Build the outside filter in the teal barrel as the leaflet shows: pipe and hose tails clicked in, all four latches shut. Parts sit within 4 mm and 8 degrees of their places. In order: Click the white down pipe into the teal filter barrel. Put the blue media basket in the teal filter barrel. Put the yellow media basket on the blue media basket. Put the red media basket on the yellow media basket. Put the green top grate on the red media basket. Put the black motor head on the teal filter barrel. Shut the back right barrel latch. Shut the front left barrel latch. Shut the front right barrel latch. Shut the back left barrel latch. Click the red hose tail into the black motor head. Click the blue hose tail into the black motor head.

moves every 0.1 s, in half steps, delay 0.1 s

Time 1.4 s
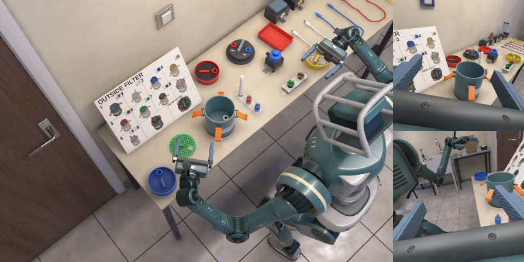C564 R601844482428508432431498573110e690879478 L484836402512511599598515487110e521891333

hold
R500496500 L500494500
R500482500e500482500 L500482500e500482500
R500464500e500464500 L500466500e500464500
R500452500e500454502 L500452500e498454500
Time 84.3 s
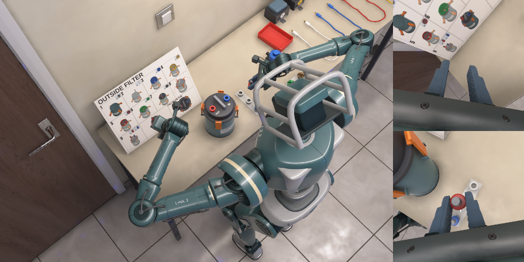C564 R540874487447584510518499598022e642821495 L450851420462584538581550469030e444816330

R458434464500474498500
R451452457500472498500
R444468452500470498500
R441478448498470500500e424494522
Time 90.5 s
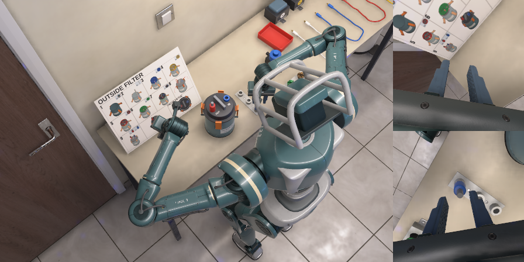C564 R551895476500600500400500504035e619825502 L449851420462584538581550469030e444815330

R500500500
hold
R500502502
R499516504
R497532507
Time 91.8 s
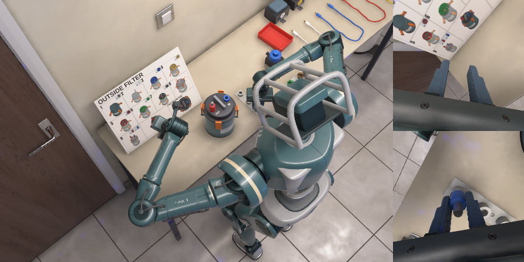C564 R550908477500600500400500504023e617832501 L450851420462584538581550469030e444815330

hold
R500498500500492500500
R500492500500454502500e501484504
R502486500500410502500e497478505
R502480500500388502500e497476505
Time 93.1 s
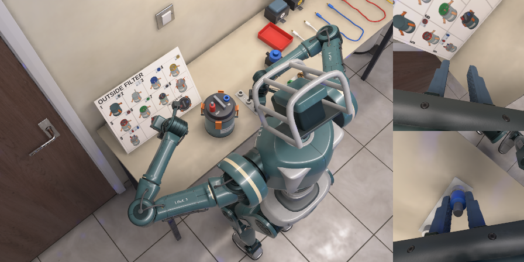C564 R550906477499600500491500400023e615825503 L449852421462584538581550469030e444815330

R502472502499614496500e508500499
R500472502502616498500e510496500
R500472502502618498500e508498499
R500472502502618498500
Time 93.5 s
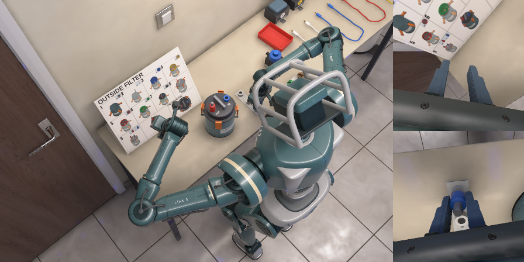C564 R550906477500600499424499435022e616827502 L449852421462584538581550469030e444815330

R501472504502610498500
R501472504502572498500
hold
hold
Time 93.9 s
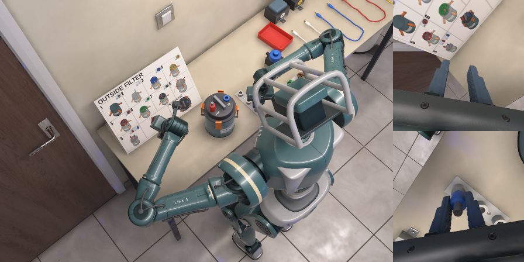C564 R550903477500600500400500501022e618828502 L449851421462584538581550469030e444815330

hold
hold
hold
R500476500
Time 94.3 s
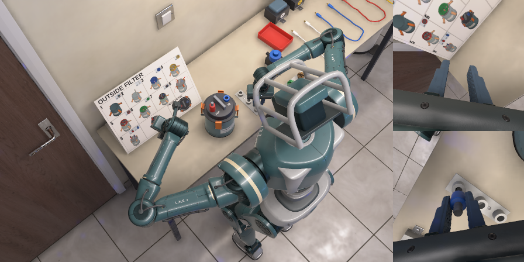C564 R550902477500600500400500503022e618828502 L450852421462584538581550469030e444815330

R500446500
R500418502
R500402500
R496394501
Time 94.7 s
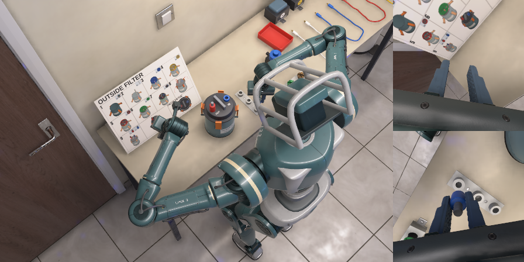C564 R550891477500600500400500503022e619824502 L450852420462584538581550469030e444815330

R490394500e493452505
R473406498e467454507
R454422493e446460506
R440442489
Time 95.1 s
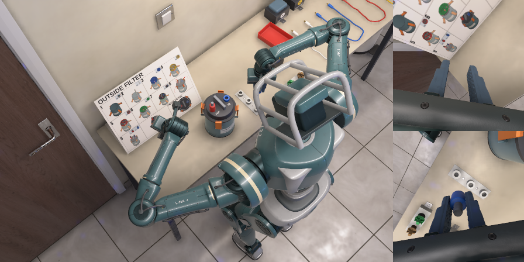C564 R547869477499600500400499503022e617814503 L450851420462584538581550469030e444815330

R433460488502500500500
R427474487
R425484485
R423490486
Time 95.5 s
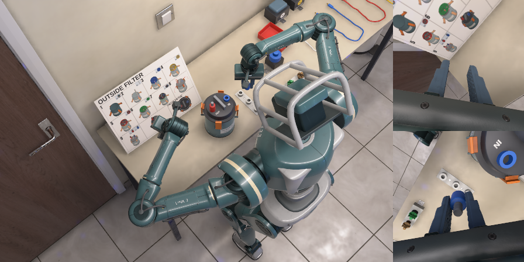C564 R533859474500600500400500503022e601809504 L450851420462584538581550469030e444816330

R425496487
R436498490
R450500492
R473500494
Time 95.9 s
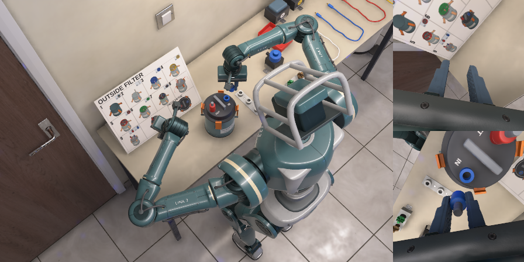C564 R518858471500600500400500503022e586808501 L449851420462584538581550469030e444816330

hold
R500500500
hold
R500500498
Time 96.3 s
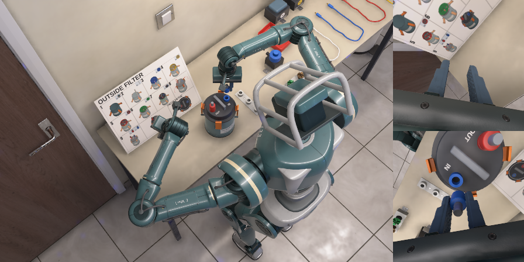C564 R514858471500600500400500503022e582808500 L450851420462584538581550469030e444816330

R500502484
R500504472
R500508474
R500512484
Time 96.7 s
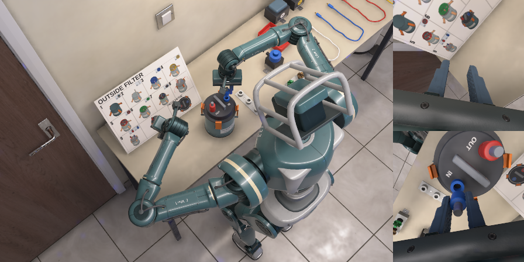C564 R514858467500600500400500503022e581809500 L450851420462584538581550469030e444816330

R499514494
R500516498
R500516500
R502514500
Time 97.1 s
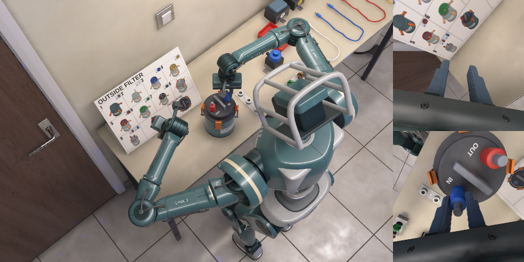C564 R514861465500600500400500503022e580810500 L450851420462584538581550469030e444816330

R500510500
hold
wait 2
R500508500
R500514500
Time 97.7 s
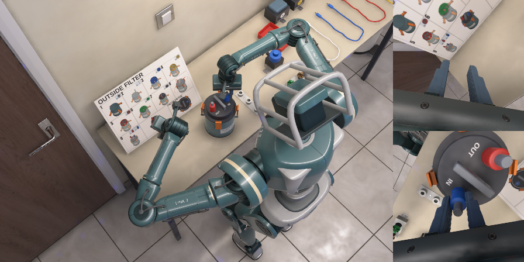C564 R514863465500600500400500503022e580811500 L450851420462584538581550469030e444816330

R500522500
R500526500
R500526498
hold
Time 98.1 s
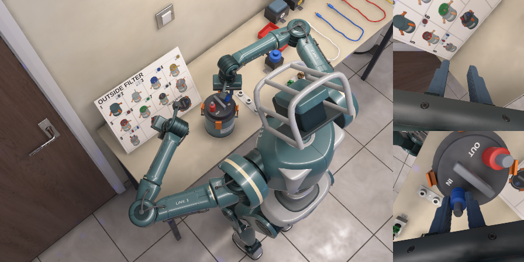C564 R514864466499600500400499503022e580812500 L450851420462584538580550469030e444816330

hold
R500518498
R500510500
R500502500
R500496500
R500494498
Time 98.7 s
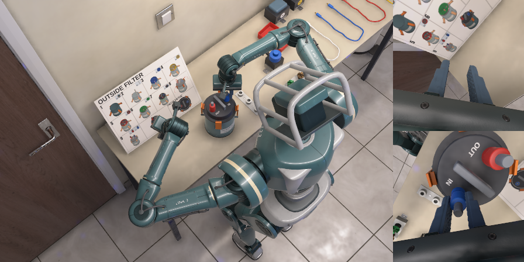C564 R514864466499600500400499503022e580812500 L450852420462584538581550469030e444816330

hold
hold
R500498500500500500513
R500496500
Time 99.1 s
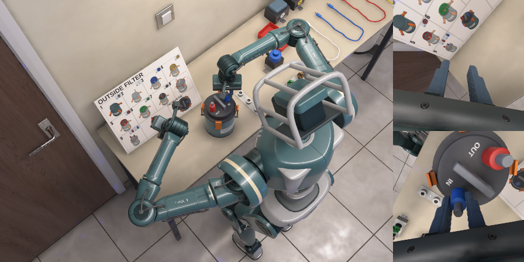C564 R514863465500600500400500503022e580811500 L449851421462584538581550469030e444816330

R500478500
R502456502502502500500
R514434502502506502500
R531426503503512504505
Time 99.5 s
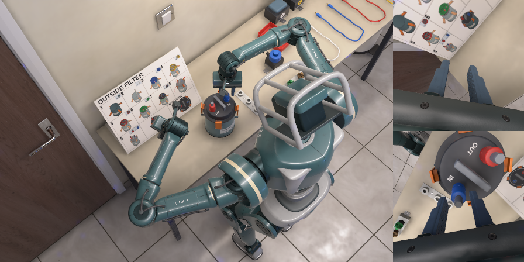C564 R514857465499600500400499504035e580809500 L449851420462584538581550469030e444816330

R557446503505522505500e554464512
R576476504505532507500
R580494506504536510500
R576498504504536510500
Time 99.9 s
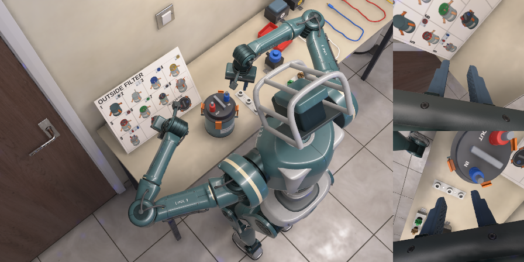C564 R527847466494600504403494522040e591802502 L450851420462584538581550469030e444815330

R573498503504534510500
R569498503502532510500
R559500505502528510500
R545500503501522508500
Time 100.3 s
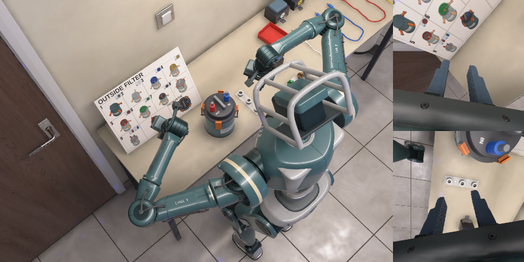C564 R543847467487599508412485546040e609803503 L450851420462584538581550469030e444815330

R524500500501512504500
hold
hold
hold
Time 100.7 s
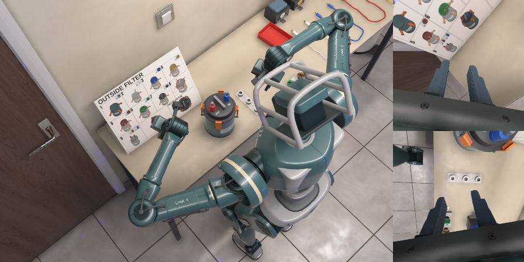C564 R547847467485598510417482552040e617803503 L450851420462584538581550469030e444815330

hold
hold
hold
hold
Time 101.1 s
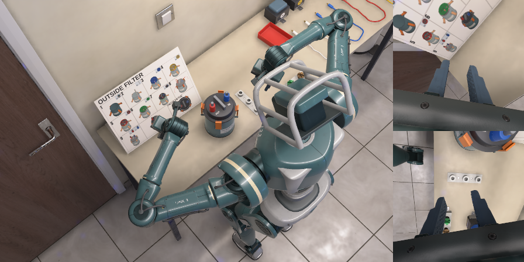C564 R547847467485598510416482552040e617803503 L450851420462584538581550469030e444815330

hold
hold
hold
hold
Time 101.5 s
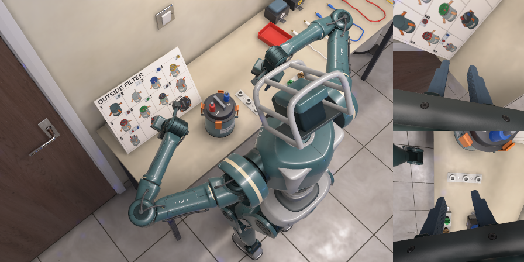C564 R547847467485598510416482552040e617803503 L450851420462584538581550469030e444815330

done
